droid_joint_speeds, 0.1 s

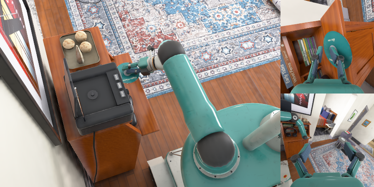R joints 64 -8 102 66 104 38, 341 -384 1301, 68 72 -14, 69 -57 44, 96. L joints 0 78 84 74 -67 63, 602 286 744, 37 73 -57, -26 -51 -82, 28. Torso joints 572. Camera -56 528 1870, 41 -20 -89, -34 -94 6

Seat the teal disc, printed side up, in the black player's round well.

[-0.01, 0.00, 0.00, 0.00, -0.01, 0.00, 0.00, -0.11, 0.06, -0.08, 0.12, -0.03, -0.03, 0.71, 0.000]
